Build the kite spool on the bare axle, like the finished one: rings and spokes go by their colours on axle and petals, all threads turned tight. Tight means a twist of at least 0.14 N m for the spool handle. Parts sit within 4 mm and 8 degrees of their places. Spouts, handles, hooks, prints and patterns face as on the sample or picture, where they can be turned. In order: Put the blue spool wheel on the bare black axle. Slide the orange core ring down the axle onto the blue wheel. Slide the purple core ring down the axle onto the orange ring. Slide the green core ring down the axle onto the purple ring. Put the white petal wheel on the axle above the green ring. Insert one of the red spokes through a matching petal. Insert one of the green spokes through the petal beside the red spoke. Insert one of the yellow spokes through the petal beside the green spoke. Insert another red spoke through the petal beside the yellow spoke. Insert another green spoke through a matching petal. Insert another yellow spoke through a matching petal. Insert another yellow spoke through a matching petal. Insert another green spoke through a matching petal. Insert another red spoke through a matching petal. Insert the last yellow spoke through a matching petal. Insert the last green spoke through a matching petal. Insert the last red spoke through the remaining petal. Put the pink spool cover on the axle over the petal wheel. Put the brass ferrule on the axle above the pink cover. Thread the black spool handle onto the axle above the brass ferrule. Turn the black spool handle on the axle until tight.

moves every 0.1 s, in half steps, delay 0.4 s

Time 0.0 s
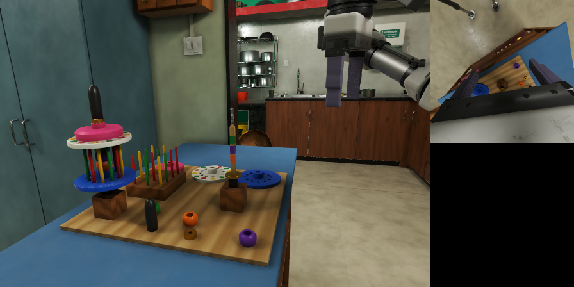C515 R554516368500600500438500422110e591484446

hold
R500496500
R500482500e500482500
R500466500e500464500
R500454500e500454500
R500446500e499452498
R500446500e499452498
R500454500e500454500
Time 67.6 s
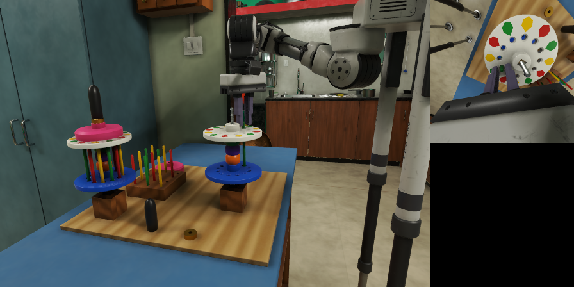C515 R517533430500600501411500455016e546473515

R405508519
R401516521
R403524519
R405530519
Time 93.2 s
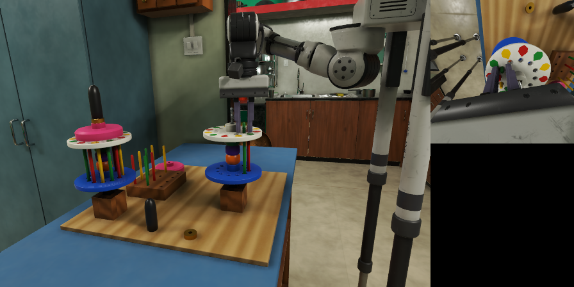C515 R516538414500600500400500506016e532473503

R471430527500506500500
R457454543500510500500
R438480558500516500500
R426500569502518500500
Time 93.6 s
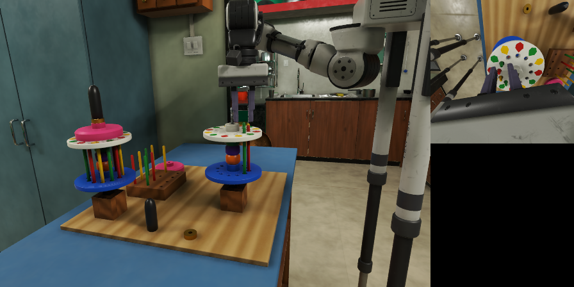C515 R515524416500600500400500508023e535468504

R423522573502518500500
R425536571500518500500
R428546570500518500500
R430550568500518500500
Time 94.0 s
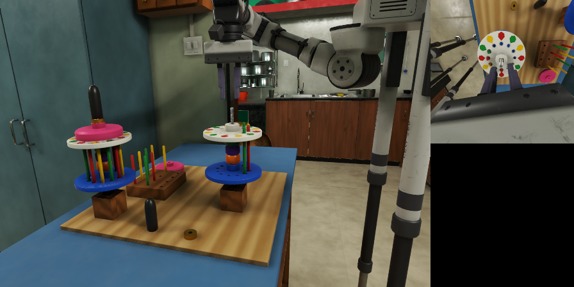C515 R504518426500600500401500516023e540469509

R430552566502518502500
R430552566502518502500
R430550566500518502500
R428552566500518500500
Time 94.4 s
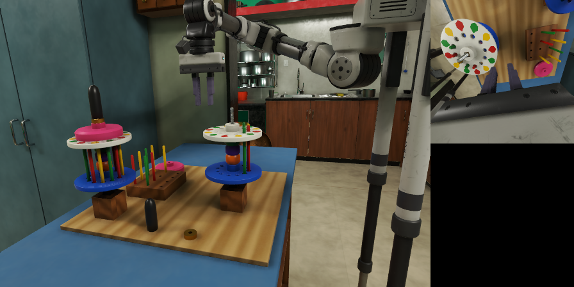C515 R488526441501600500404501529023e542476514

R428552566502516500500
R430552564502516502500
R436556560500516502500
R446560552500514502500
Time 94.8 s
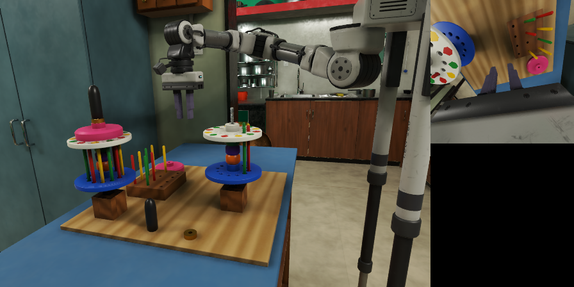C515 R473538456501600501409500542023e541482515

R463554533500508502500
R481542515500504502500
R494522504
R498508500
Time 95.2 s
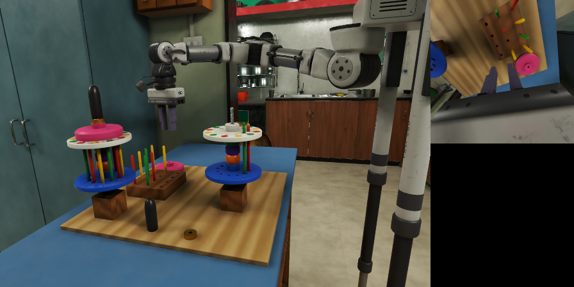C515 R459550469501600501415501553023e537489513

hold
hold
R502512498
R502526498
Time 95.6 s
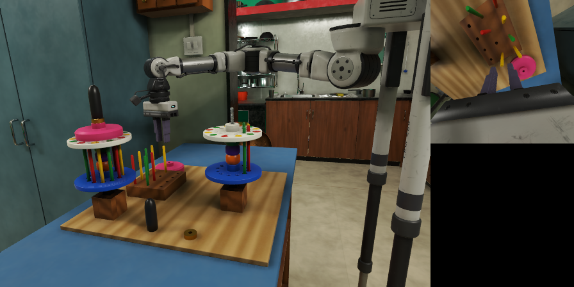C515 R456557473500600501416500555023e536492513

R500530498
R498524498500500500476
R500516500
hold
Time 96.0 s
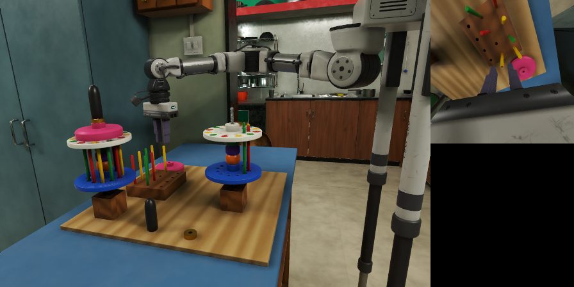C515 R456559472500600501416500555023e536494513

R500502500
hold
hold
hold
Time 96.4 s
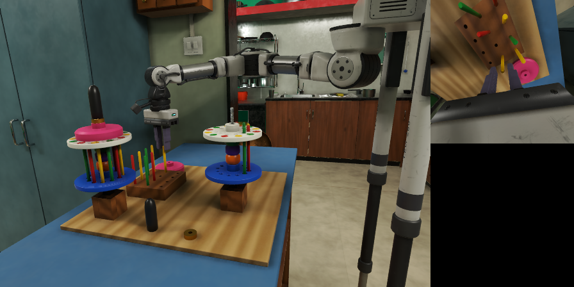C515 R456564472500600501416500555023e536495513

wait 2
R500480500
R500456500
R500428500
R502408496
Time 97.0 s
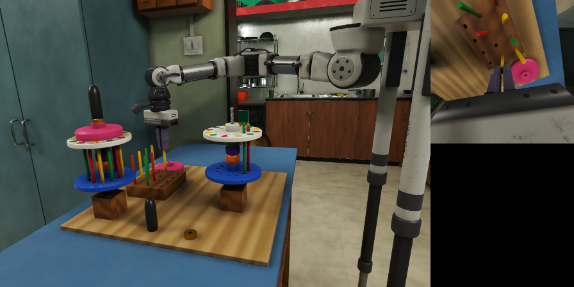C515 R456564472500600501416500555007e536495513

R514404486
R527410473
R542420457
R552428446e514466500
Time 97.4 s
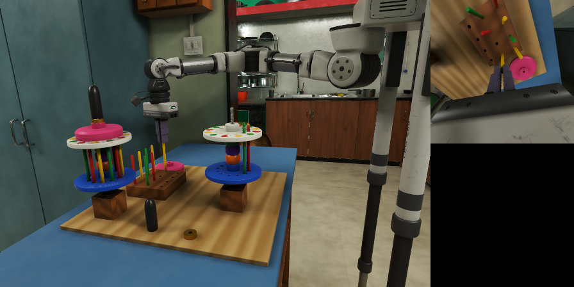C515 R456552472500600501417500555006e537488513

R556432440
R558434436
R558434436
R558434438
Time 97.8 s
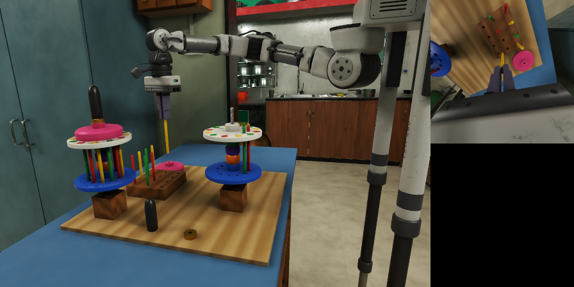C515 R462533465500600501417499555006e540479513

R558434438
R558436436
R558436436
R558434438
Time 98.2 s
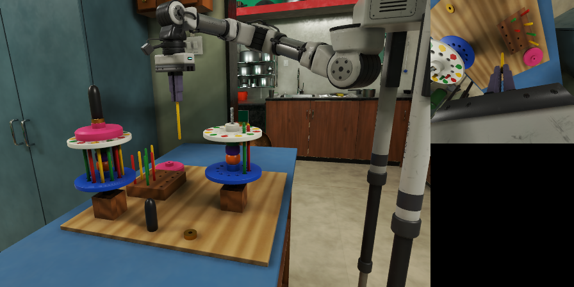C515 R475519452500600501417499555006e542470511

R558434438e485484477
R558436436e479490473
R560448434
R562460432e481480467
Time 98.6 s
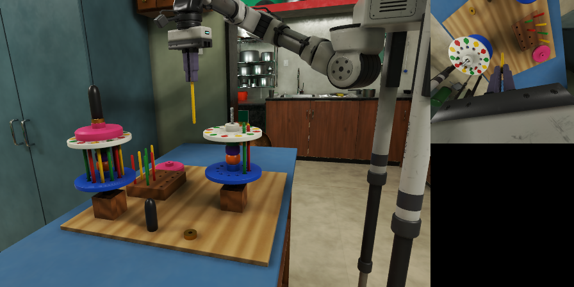C515 R487504438499600501417499556006e543461506

R560488436e469504473
R550522446e473512481
R535556461
R525576475
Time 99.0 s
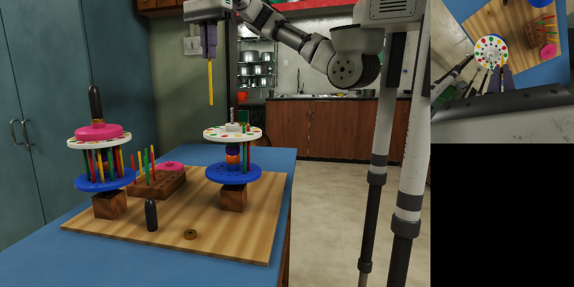C515 R500492424499600501417499556006e539457500

R512570486
R504548496
R500524500
hold
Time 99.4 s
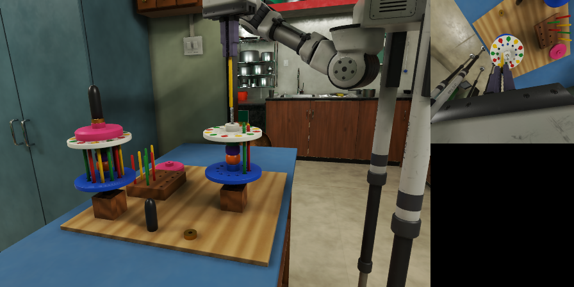C515 R510498413500600501417499556006e534460498

R500500500
hold
R500502500
R500510500
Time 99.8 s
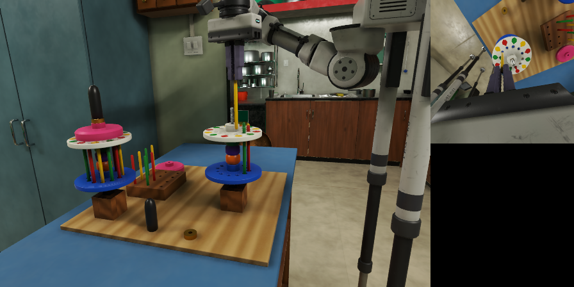C515 R511507412500600500417499556006e534463499

R500520500
R498526500
R498534500
R500552500
R502570500
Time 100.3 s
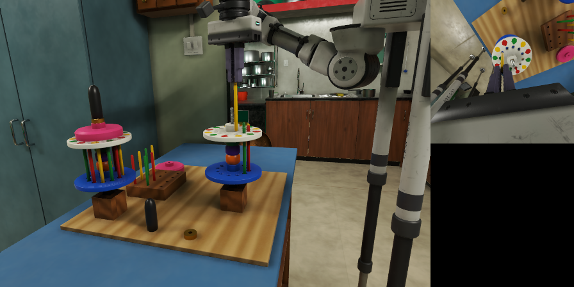C515 R511510412500600500417499555006e533464499

R500582500
R500582500
R500566500
R502546500
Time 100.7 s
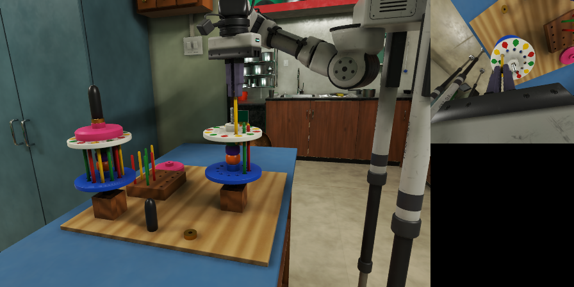C515 R511520412500600501417499555006e532468500

R502532500
R500522500
hold
R500502500
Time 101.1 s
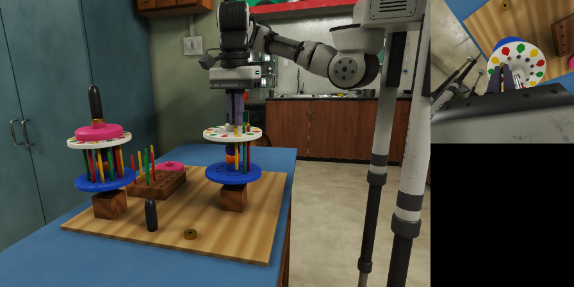C515 R511535412500600500417500555006e530473501

hold
hold
R500500500500500500510
hold
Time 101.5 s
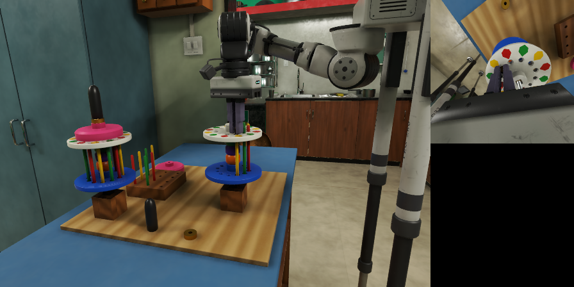C515 R511538412500600500417500555006e529475501

hold
hold
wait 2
R498488500e498504500
R496470502500502500500e502496500
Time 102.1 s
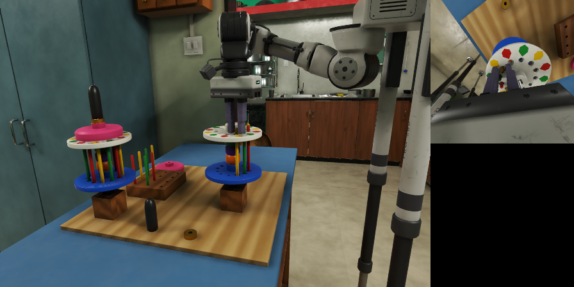C515 R511538412500600500417500555016e529475501

R486458510500504500507
R469458519500506500500
R447470534500510500500
R424488547500516500500
R412504557500518500500
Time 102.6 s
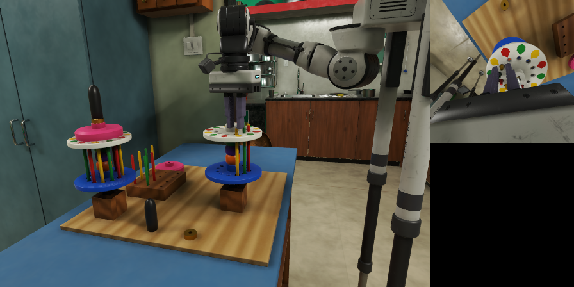C515 R509531414499600500418499557016e530473501

R408516557500518500500
R408524557502518500500
R410530557502520500500
R410534557500520502500
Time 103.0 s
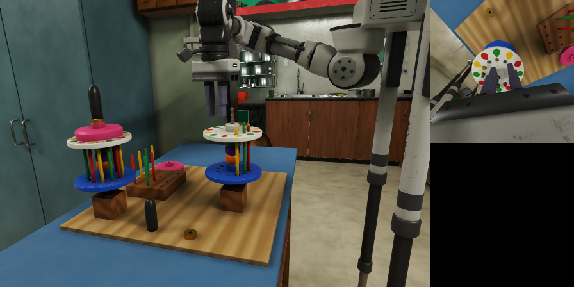C515 R493530424500600500425500566023e533474505

R410538557500518502500
R410538555500518500500
R410538553500518500500
R410538555502518502500
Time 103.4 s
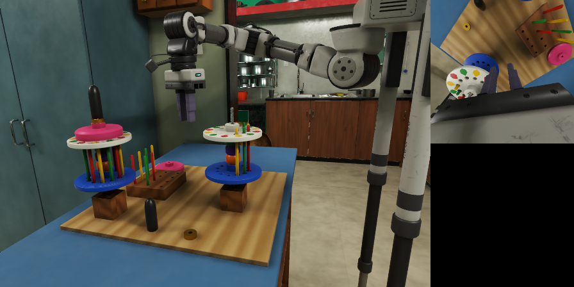C515 R473536437500600501435500576023e532478505

R410538555502518502500
R416540551500516502500
R424546545500514502500
R441548534502512502500
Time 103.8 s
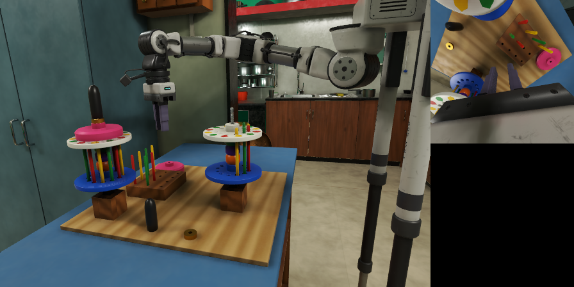C515 R457544447501600501444500583023e527484502

R465546519502508502500
R486534508
R496516502
hold
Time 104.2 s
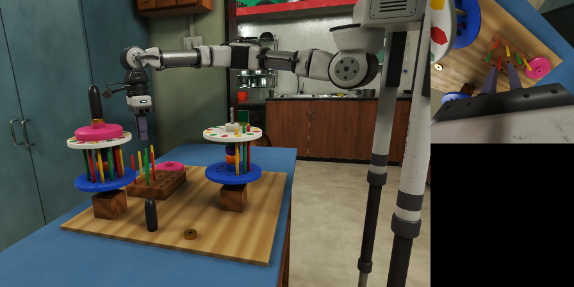C515 R441553457501600501454499589023e522491497

hold
R498512498
R498526498
R500530498
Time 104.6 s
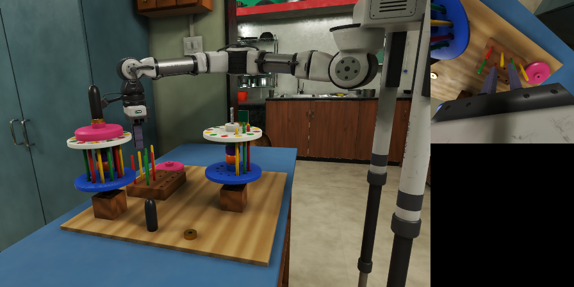C515 R439557458501600502455499589023e521493496

R500524500500500500476
R500514500
R500506500
R500502500
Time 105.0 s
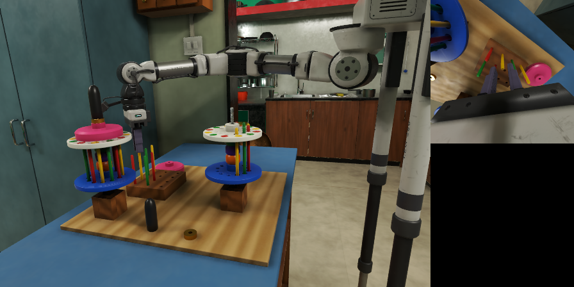C515 R439562458501600502455498589023e520495496

hold
hold
R500482500
R500460500
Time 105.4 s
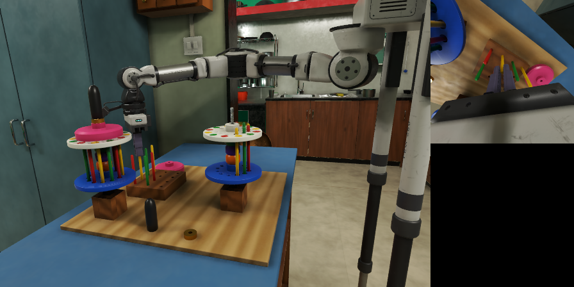C515 R439564458501600502455499589007e520496496

R500430500
R500408500
R502398498
R508398496
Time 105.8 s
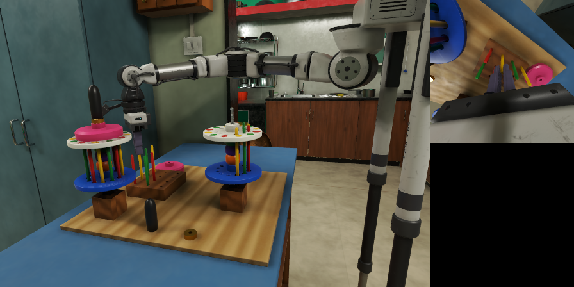C515 R439558458501600502455499589007e520494496

R516402495500502500500
R528408491
R551424482500502498500
R571442474500504498500
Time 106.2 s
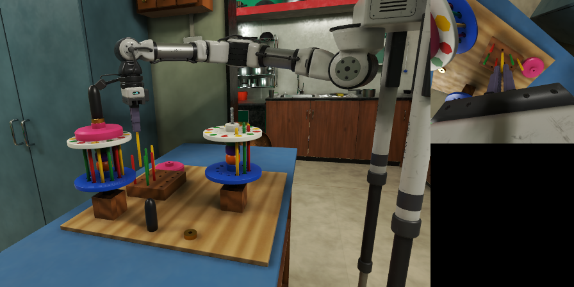C515 R440536458500600502456498590007e522484495

R583454471500504500500
R589460469500504500500
R591462467498506498500e541476531
R593462465498506498500
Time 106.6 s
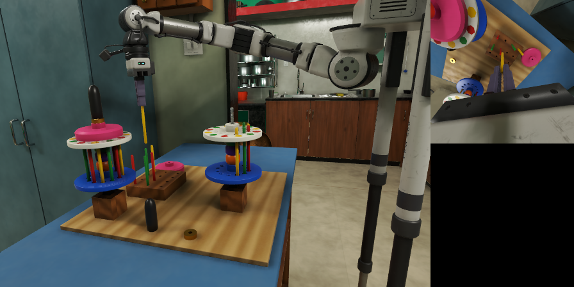C515 R450522454500600502457498590007e527474498

R593460467500506498500
R593460467
R593462465498504498500e535478515
R593466465498506498500e521502519
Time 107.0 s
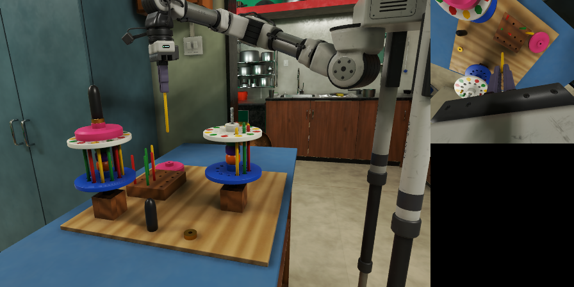C515 R469513447499600501461498592007e537467505

R593472467500506500500e517504517
R591480467500506500500
R579496471
R559510478498502498500
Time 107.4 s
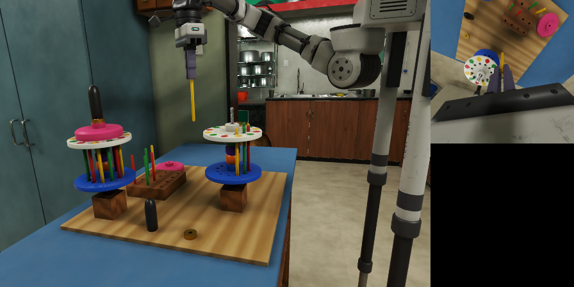C515 R491504439499600501465499594007e544463509

R534526487498502498500
R516532495
R506522498
hold
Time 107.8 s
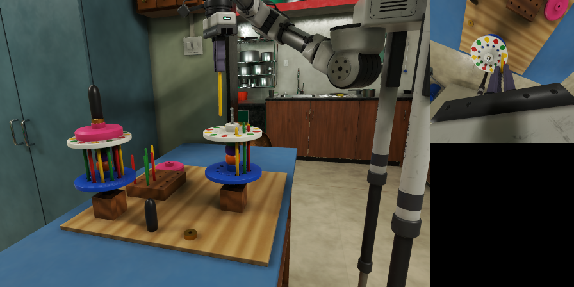C515 R506503434499600501467499594007e549461511

hold
hold
R500510500
R500520500500500502500
